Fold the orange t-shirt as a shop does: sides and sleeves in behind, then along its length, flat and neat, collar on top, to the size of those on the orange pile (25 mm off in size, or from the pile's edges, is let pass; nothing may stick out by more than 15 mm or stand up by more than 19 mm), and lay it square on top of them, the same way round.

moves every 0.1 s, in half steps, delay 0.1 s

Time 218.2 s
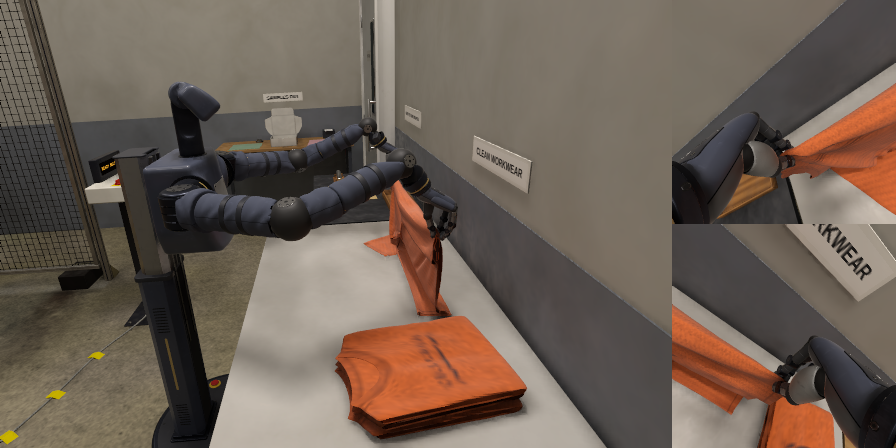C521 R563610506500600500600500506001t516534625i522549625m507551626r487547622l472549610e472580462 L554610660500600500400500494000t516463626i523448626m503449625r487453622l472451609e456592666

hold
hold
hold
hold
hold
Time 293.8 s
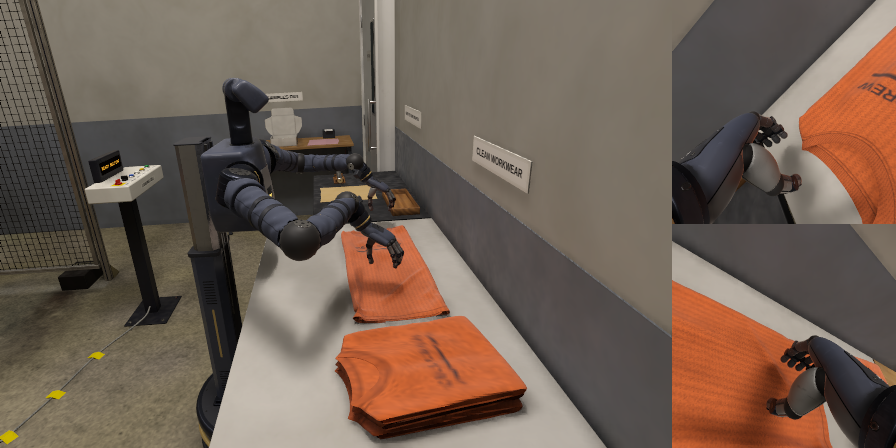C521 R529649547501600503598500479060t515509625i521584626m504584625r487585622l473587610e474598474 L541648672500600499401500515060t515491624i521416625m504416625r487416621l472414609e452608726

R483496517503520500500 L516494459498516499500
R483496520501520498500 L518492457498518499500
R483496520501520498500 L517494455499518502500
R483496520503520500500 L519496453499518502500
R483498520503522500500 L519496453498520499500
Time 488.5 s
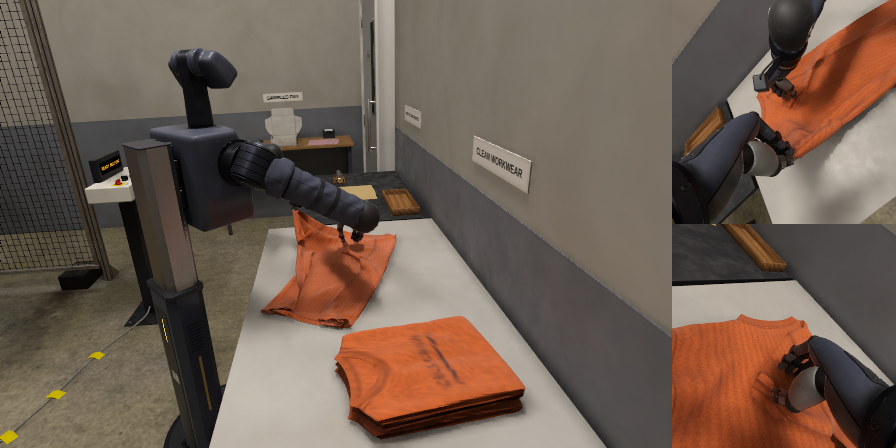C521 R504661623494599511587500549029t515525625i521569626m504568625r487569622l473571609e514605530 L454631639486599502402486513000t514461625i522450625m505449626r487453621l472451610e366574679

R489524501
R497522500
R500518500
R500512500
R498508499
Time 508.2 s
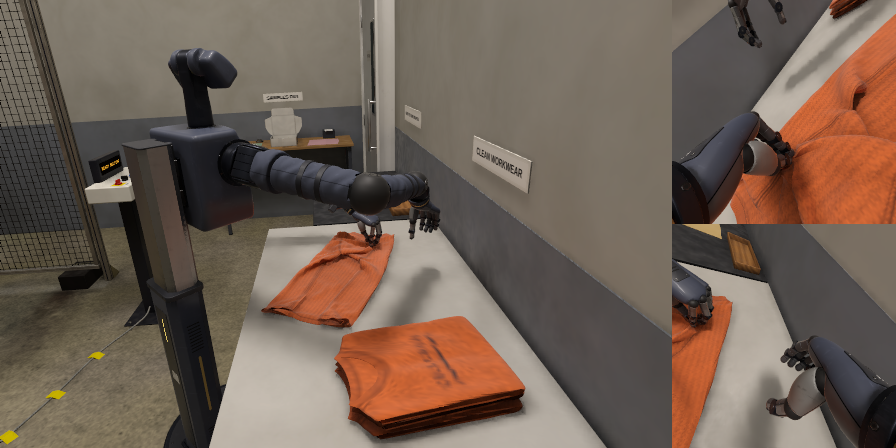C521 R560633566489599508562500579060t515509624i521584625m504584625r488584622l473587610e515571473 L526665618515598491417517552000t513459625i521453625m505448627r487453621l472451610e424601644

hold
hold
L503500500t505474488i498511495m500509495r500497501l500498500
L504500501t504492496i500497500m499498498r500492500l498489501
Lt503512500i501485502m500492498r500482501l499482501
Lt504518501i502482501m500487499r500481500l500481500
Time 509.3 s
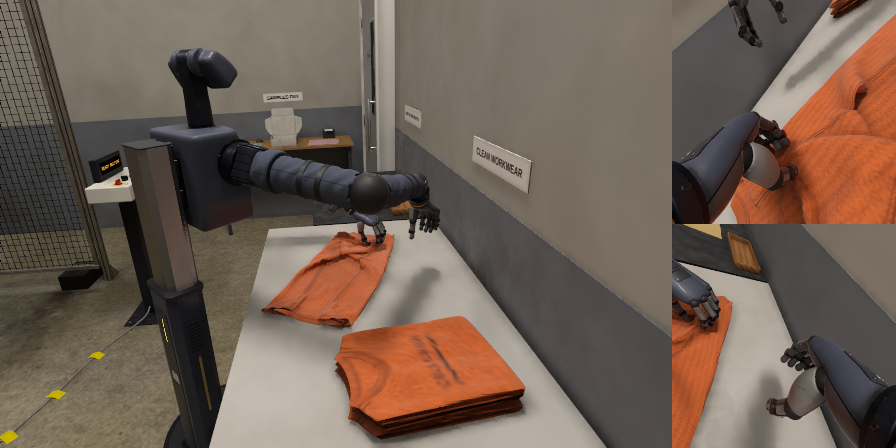C521 R560633566489599508562500579060t515509624i521584625m504584625r488584622l473587610e515571473 L526665618515598491417517552031t515477624i521431625m504431625r487431622l472429609e424601643

L507468498500498503500
L507456498502496504500
L503452500503492505500
L493452505503488505500
L481450510503484505500e487452544
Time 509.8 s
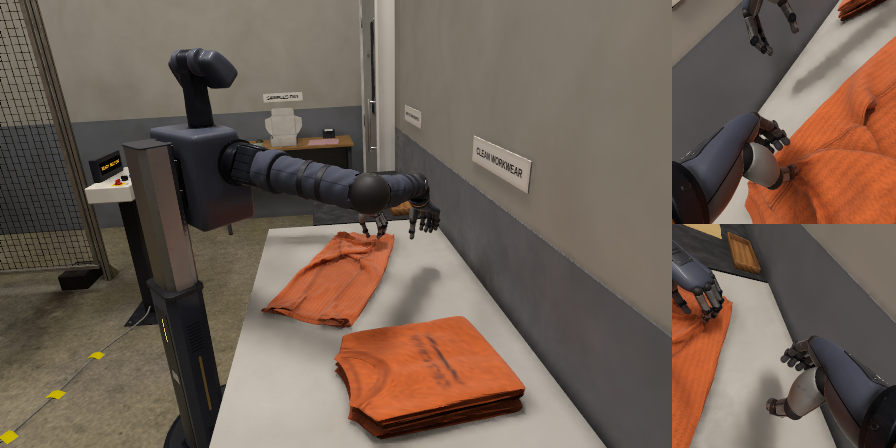C521 R560633566489599508562500579060t515509624i521584625m504584625r488584622l473587610e515571473 L527654618512599493414514548030t515476624i521431625m504430626r487431622l472428609e426595646

L462452517502480507500e473444556
L448452524502476507500e462446560
L437456528502470507500
L433462530501468508500
L436470530499468507500
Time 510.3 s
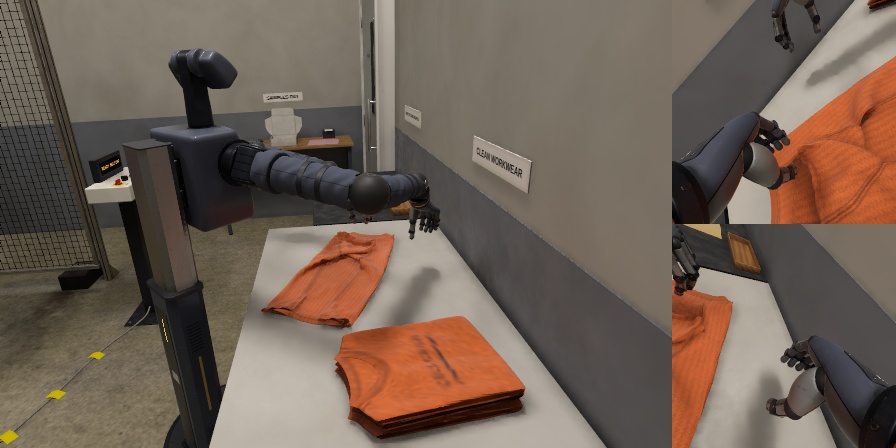C521 R560633566489599508561500579060t515509624i521584625m504584625r488584622l473587610e515571473 L514642624507600498404508527030t515476624i521431625m504430626r487431622l472428609e417581661

L438474526499470507500
L440476525498470506500
L442480525495470506500
L444486523493472505500
L445488522493474505500
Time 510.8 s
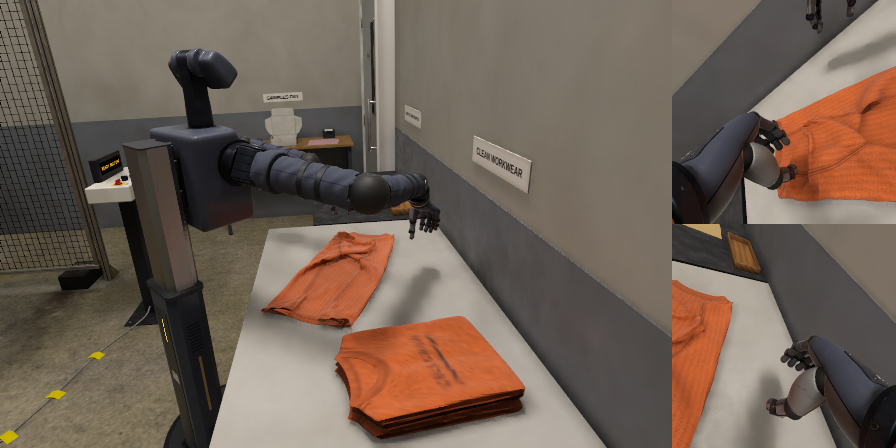C521 R560633566489599508562500579060t515509624i521584625m504584625r488584622l473587610e515571473 L497635631503600497400503499030t515476624i521431625m504430626r487431622l472428609e403576671

L450490518493476505500e459494518
L456494518493480502500e461494515
R500500500 L464498514496482502500
L470500511496486502500
L482500506
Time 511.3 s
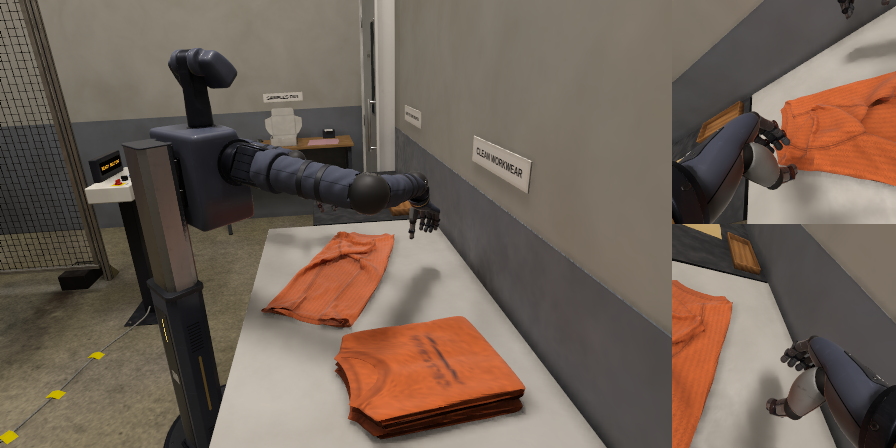C521 R560633566489599508562500579060t515509624i521584625m504584625r488584622l473587610e515571473 L485633636502600492402501478030t515476624i521431625m504430626r487431622l472428609e391576675

L494500500499498502500
hold
hold
R497500516t500505500i500496500m500496500r500496500l500497500 L505500504500496500500t500495500i500504500m500505500r500505500l500504500
R494500532500502500500t500513500i500488500m500488500r500488500l500489500 L506500508498492499500i500505500m500506500r500506500l500505500
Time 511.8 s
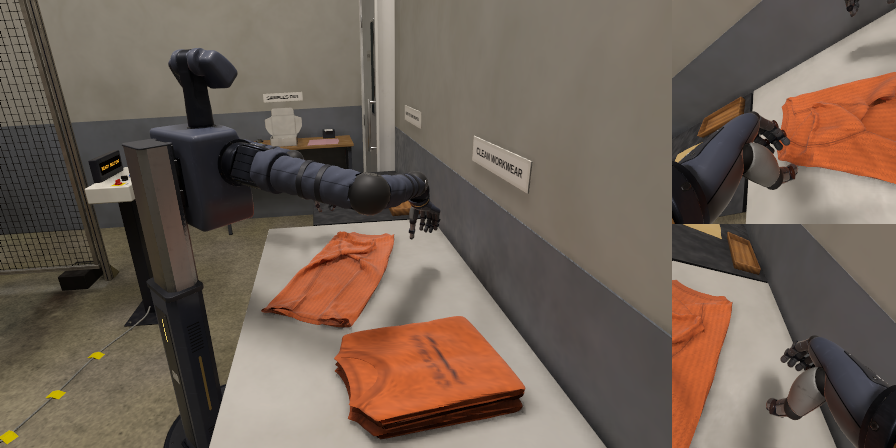C521 R560633566489599508562500579060t515509624i521584625m504584625r488584622l473587610e515571473 L484633636502600491403500476030t515476624i521431625m504431626r487431622l472428609e389576676

R494500542i500488500r500488500 L505502510498490499500t500495500m500506500r500506500l500505500
R493502546500502500500t500511500i500488500m500488500r500488500l500491499 L507502511498490499500t500495500i500505500m500505500r501505500l500505500
R490502549500502500500t500510500i500488500m500489500r500487500l500490500 L509502511498488499500t500496500i500505500l500504500
R490502552500502500500t500509500i500489500m500489500r500489500l500489500 L509504511500488500500t500497499i500502499m500502499l500503500
R489506553500504500500t500509500i500494500m500495500r500494500l500490500 L509508511500488500500t501488496i500506498m500504498
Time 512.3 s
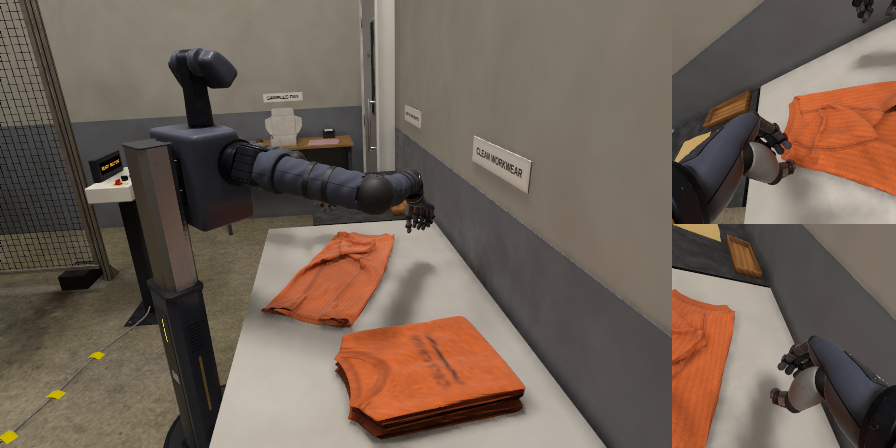C521 R558634579489599509563500578026t515526625i521566626m504567625r488566622l473571609e518574481 L486634639504599490406500466014t515468624i521439625m504439626r488439622l472436609e390578675

R489508556t500504500i500496500m500496500r500497499 L509510511498486499500t500497499i500501499m500502499
R488508558500502500500t500504500 L508510512498486499500t501492498i500504499m500503499
R487510559500504500500t500505499i500495499m500497500r500499500 L510512513498486499500t501489496i499506498m500503499
R485512561t500501500i500499500m499500500 L512514513498486499500t501487495i499507498m500503499
R487514562500502500500i500501500m500499500 L511516512498486499500t500493497i500504499
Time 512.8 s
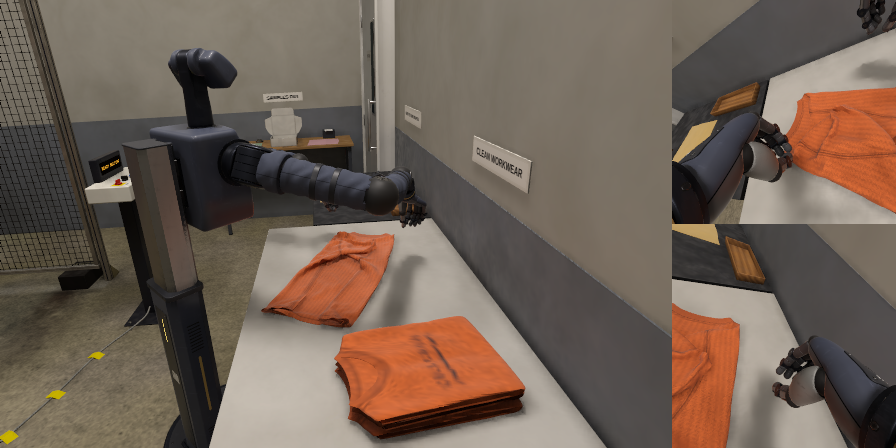C521 R554636595489599509565500576011t515534624i521558625m504560625r488561622l473563609e522579493 L489637642506599489411500454000t516456621i521444623m504443624r488439622l472437609e392580674

R485514561500502500500t500499500 L511516512498486499500t499512504i501495502m500496502
R485516561501504498500 L511518515500486500500
R485518558e504510554 L511520515500486500500e514506493
R483520557500502500500 L511520512498486499500
R486518556 L512518510500486500500
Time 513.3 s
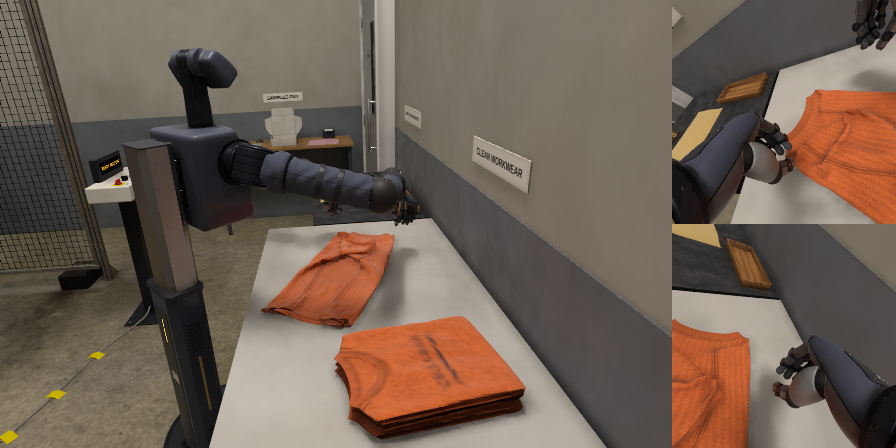C521 R551641612489599509567500574012t515534624i521560625m504560625r488561622l473563609e524584509 L492642646508599489418500442011t515466624i521440625m504440625r488439622l472437609e395583672

R486520554500502500500 L509520511500488500500
R486520551 L511522512500488500500
R484524550 L509524511500490500500
R485528545501502498500 L509526511501490498500
R485532542 L511528509501490498500
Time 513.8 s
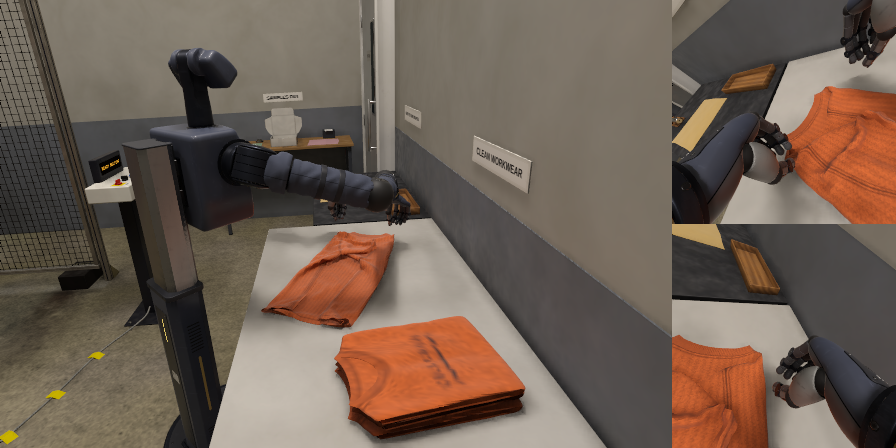C521 R547647626489599509568501573012t515534624i521560625m504560625r488561622l473563609e523588523 L495648649509599490425500433012t515467624i521440625m504440625r488439622l472437609e398587670

R486534538500502500500 L509530508500492500500
R487534537 L508530509500492500500
R489532532 L508530506500492500500
R488532529 L506528505500494500500e511510491
R489528525501502498500 L505524507500494500500e508506494
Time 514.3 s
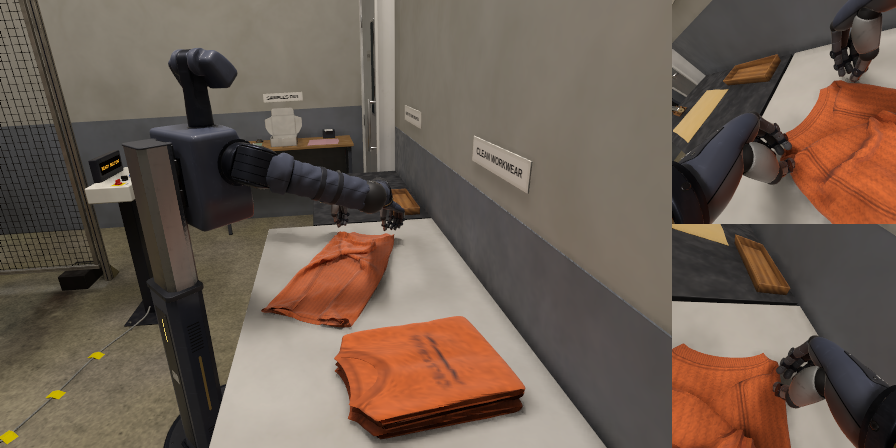C521 R543657637489599509569501572012t515534624i521560625m504560625r488561622l473563609e519592535 L498656651510599490431500428012t515467624i521440625m504440625r488439622l472437609e401592667

R492524519 L505520504
R495514512 L502512501500498500500
hold
hold
hold
R500500497 L500502497
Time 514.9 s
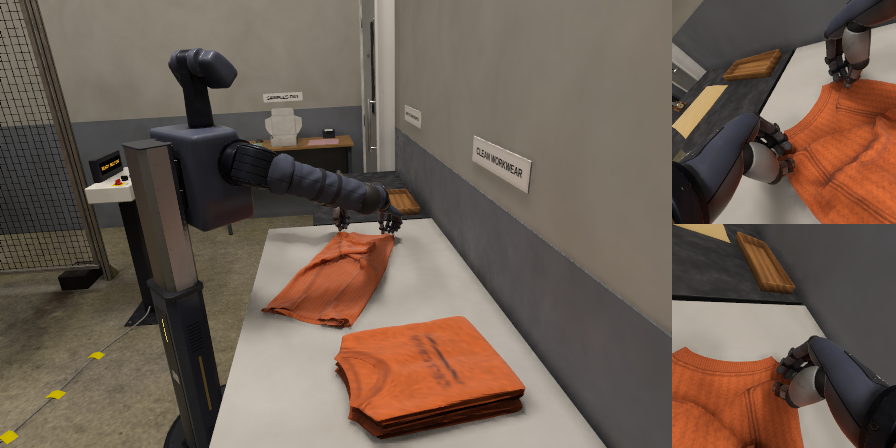C521 R542661640490599510569500572012t515534624i521560625m504560625r488561622l473563609e517595540 L498660652510599491433500426012t515467624i521440625m504440625r488439622l472437609e402593665

R500504494 L498506496
R498506493 L498508493
R498506493 L498508493
R498506493 L498508493
R499506492 L497508495
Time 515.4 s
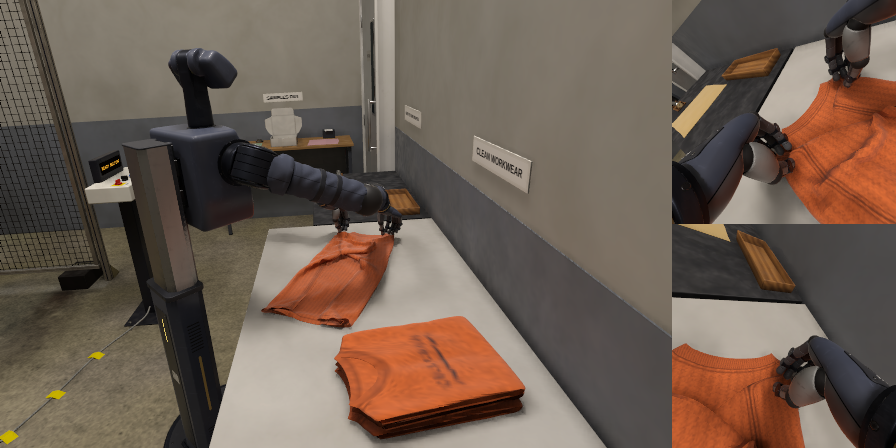C521 R541662639490599510569500572012t515534624i521560625m504560625r488561622l473563609e517596539 L498661651510599491433500426012t515467624i521440625m504440625r488439622l472437609e402595665

R498506493498500499500 L497508495
R498508496 L498510496
R498510499 L500510497
R501510498 L498512499
R500510500 L500512500
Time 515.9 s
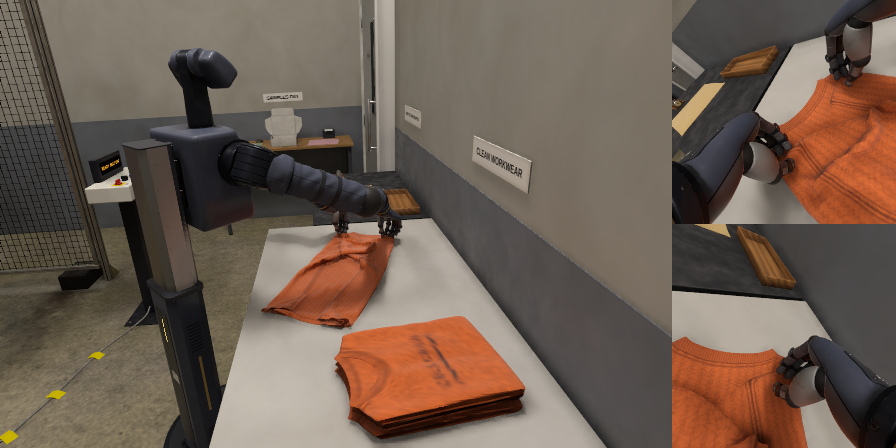C521 R541664638490599509569500572012t515534624i521560625m504560625r488561622l473563609e517597538 L498664650510599491433500426012t515467624i521440625m504440625r488439622l472437609e402596664

R500512500 L500510500
R500512500m500501500 L500510500
R500510500 L500510500
R500508500 L500510500
R500508500 L500508500
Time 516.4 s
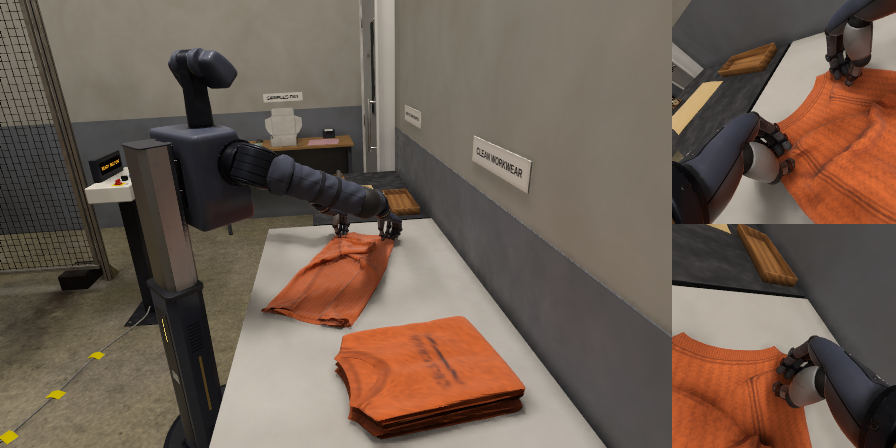C521 R541667638491599509569500572012t515534624i521560625m504560625r488561622l473563609e516598538 L498667650510599491433500426012t515467624i521440625m504440625r488439622l472437609e402598663

R500508500 L498508499
R500506500
R500500500 L500500500r499500499
Rr500501500
Rm499501501
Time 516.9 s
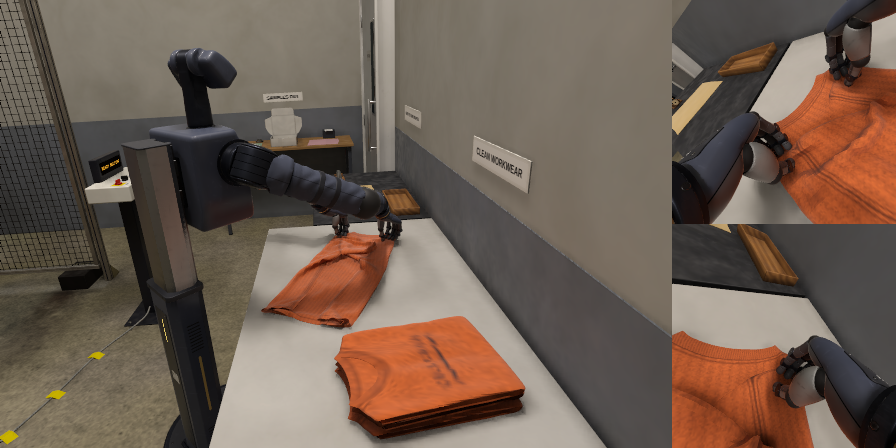C521 R541668638491599509569500572012t515534624i521560625m504560625r488560622l473563609e516598539 L498668650511599491433500426011t515466624i521440625m504440625r488440622l472437609e402598663

Lm500499500
hold
Rm500501501 Lr500500501
Lt500500501
R500502500 L500502500m500499501
hold
L500504500r501499500
R500504500 Lt500501500
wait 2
Rm501501501
hold
Lt500501500
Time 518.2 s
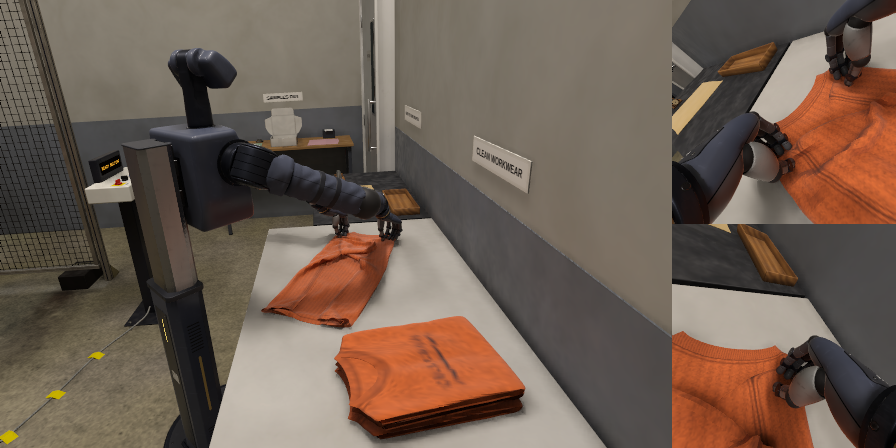C521 R541668638491599509569500572012t515534624i521560625m504560625r488561621l473563609e516598539 L498668650510599491433500426011t515466625i521440625m504440625r488439622l472437609e402598663

R502502504m500502501 L502504504
R505502507 L502504510r499500500
R506502508 L504504514
R508502509 L506504515t500501499m500498501
R508502509m499503501 L505502512r500499500
R508502509 L505504512t500500499
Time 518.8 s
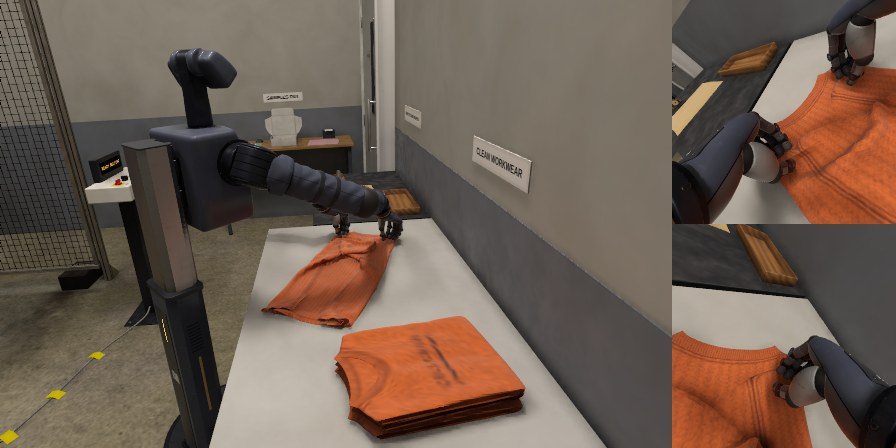C521 R542668639491599509569500572012t515534624i521560625m505560625r488561621l473563609e515598541 L498668652510599491433500426012t515467625i521440625m504441625r487439622l472437609e402598663

R506502508 L506504515t500501500i500499500r500501500l500502500
R506502508 L506504515t500495499i499502499m500501500r500505500l500506500
R508502509 L504504514t501489497i499505498m500502499
R509502511 L504504514t501484495i499508498m500503499
R509502508m500504501 L506504515
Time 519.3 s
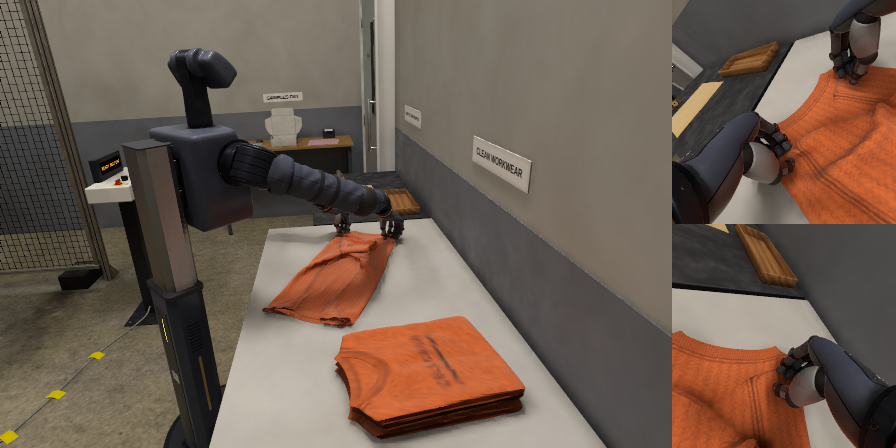C521 R544668641491599509569500572012t515534624i521560625m504559625r488561621l473563609e515598543 L499668655510599491433500426007t515464623i521441624m504443624r487443621l472442609e403598663

R506502508 L506504515t501493498i500504499
R508502509r499500500 L504504514t501496499i500503499r500501500l500501500
R508502509m500504502 L504504514t500499500i500502499m500499501
R509504508 L506504515t500502501i500501500
R508502509 L506504515t500503501m500498501r500500501
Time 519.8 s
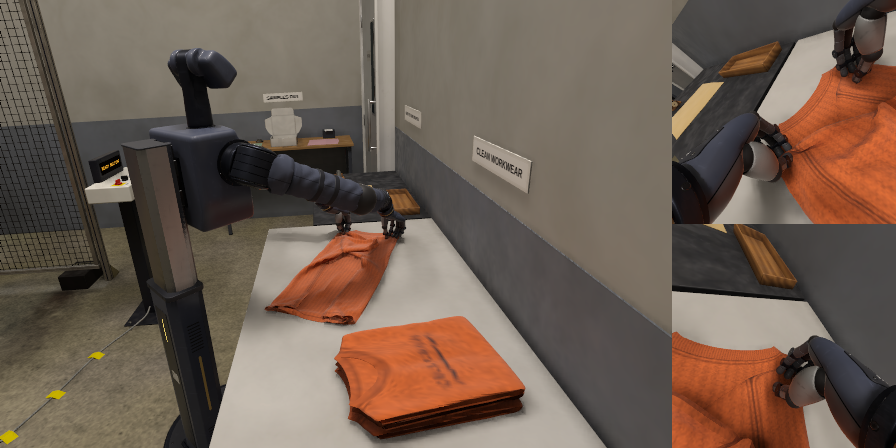C521 R546668643491599509570500572012t515534624i521560625m504560625r487561621l473563609e513597546 L501668658510599491433500426000t516458622i521442624m504445623r488446621l472443609e403597663

R508502509 L506504515t500504502i500500501m500497502
R508504509r501501501 L506504515r500500501l500501500
R509504508 L504504514t499503501
R508504506 L504506514m500498502r500501500l500502500
R508502506 L506506515
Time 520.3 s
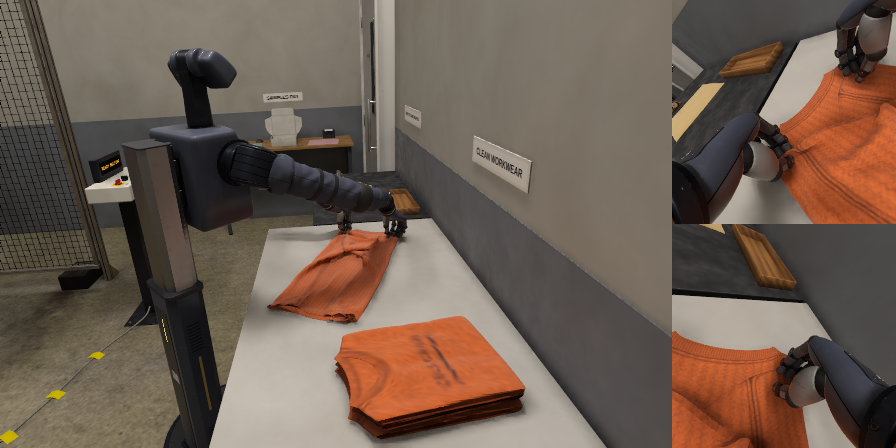C521 R547668645490599509569500572012t515534624i521560625m504560625r488561622l473563609e512597549 L502668661510599491433500426003t516462623i521442625m504445624r488447621l472444609e404597663

R508502509 L504506517t499502501
R509504511 L504508517
R508504509 L503508515
Rr500501500
L500508506m499498501
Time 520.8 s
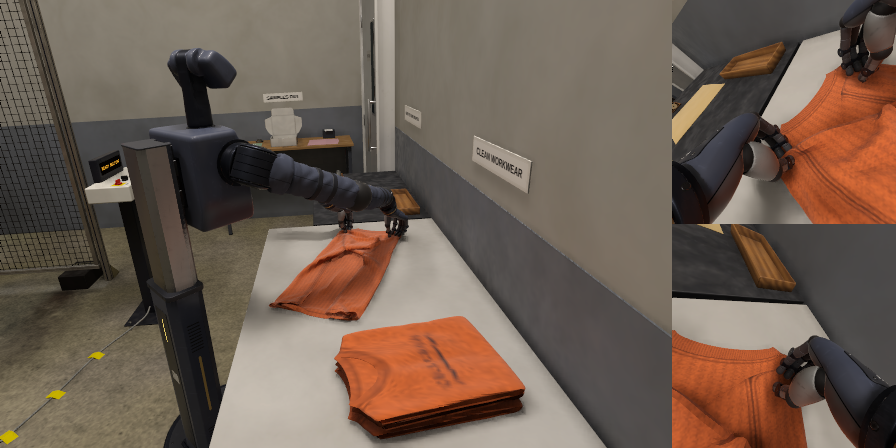C521 R549668647491599509569500572012t515534624i521560625m504560625r488561622l473563609e511597553 L503668665511599491433500426003t516463624i521442625m505446624r488448621l472446609e405597662

Ll501501500
Rr499500499
Rm499503502
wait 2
R504490501t500496500i500503500m500507501r500503501l500503500 L499494504
R503478500i500504500m500509501r500504501l500504500 L499480504t499503500i500499500m500496501r499497501l499497501
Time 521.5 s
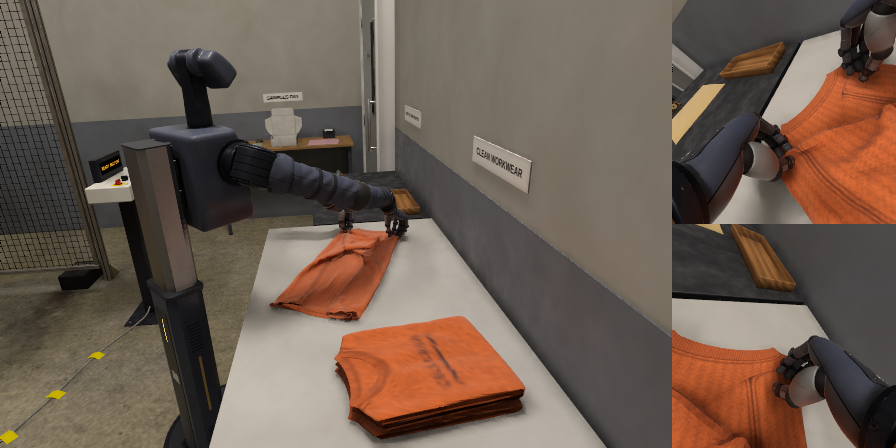C521 R549667647491599509569500572012t515533624i521561625m504560626r487561621l473563609e511597553 L503668665510599491433500426003t516463624i521442625m504446624r488448621l473447609e405597662

R502466501 L502468504501500498500t499505500i500496500m500493501r499492501l499493500
R499460502m500501500 L500460500t499506500i500494500m500492501r500493500l500492500
R498458499m500497499 L498458499t500505500m500493500r501493499l500490500
R500460497 L500460497m500496500r500493500l500492500
R501466490 L498464493l500495500e497480510
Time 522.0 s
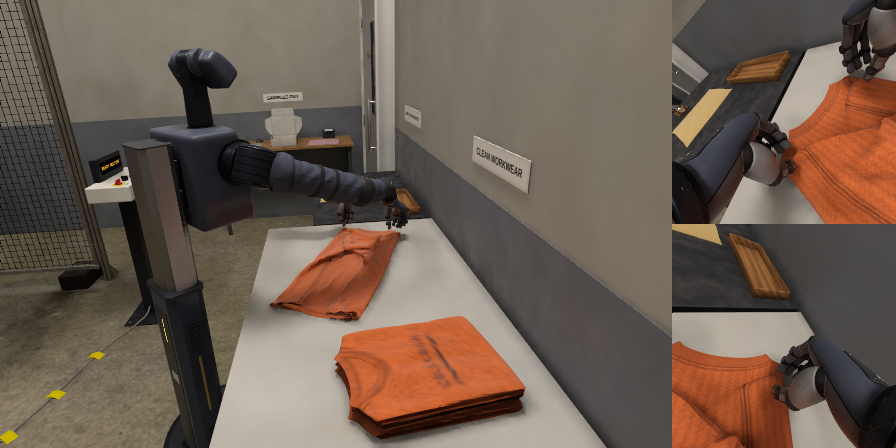C521 R550658647491599509570500572021t515530624i521564625m504566626r487565622l473567609e514593550 L503659665511599491433501426018t515470624i521436625m504437625r488440621l472437609e403593665

R501468480 L492468488499502502500e495478512
R500470466m500499500 L487468478500504503500r500499500
R499470455 L480470468502506501500
R499472442499498502500 L477472462500506500500
R500474435 L474474460502506501500
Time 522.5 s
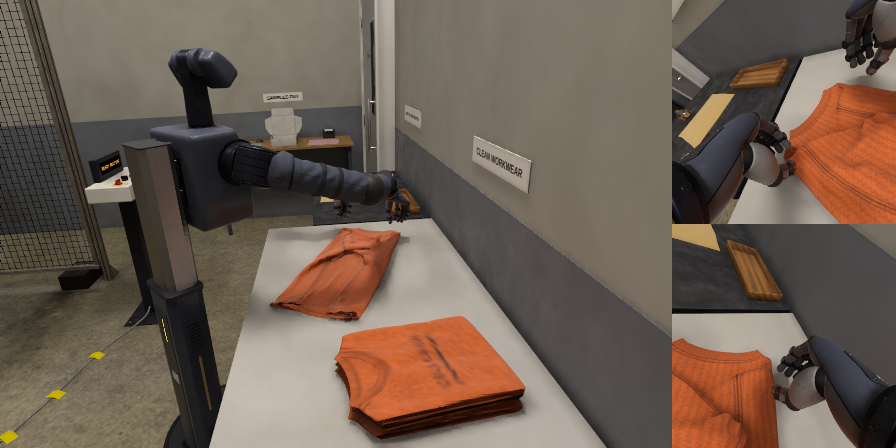C521 R550649638491599509569500572020t515530624i521564625m504564626r487565622l473567609e519589540 L499650660510599491431501428019t515470624i521436625m504436625r487435622l472433609e401589668

R500478432 L471476457502508501500
R498480431498498499500 L471478457500508503500
R497482435 L472480458500508503500e489486509
R499484439499498502500 L474482460500508500500
R501484440499498502500 L474484462500508500500
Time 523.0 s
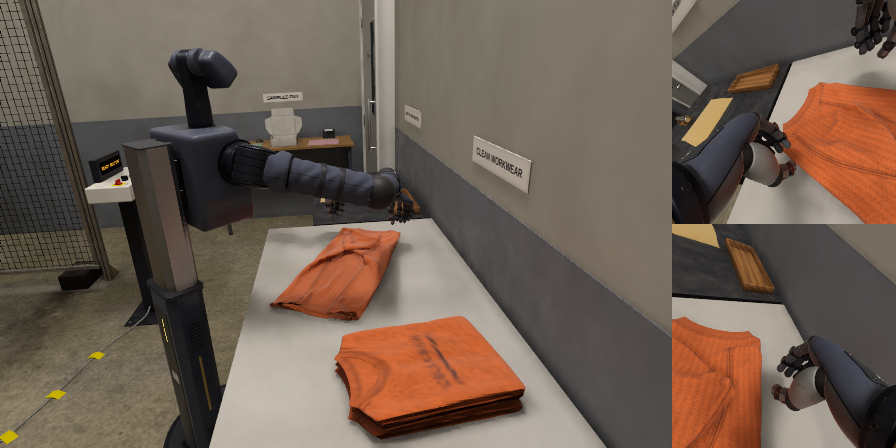C521 R549643620491599509568500573020t515530624i521564625m504564626r487565622l473567609e524585520 L492643648508599492426501433019t515470624i521436625m504436625r487435622l472433609e397586671

R499482439 L476484464500508503500
R498484441 L476484464500510503500
R498486441500498500500 L474484462502510501500
R498486441 L474486462500510500500
R499484442499498502500 L474488465499510502500e496488505
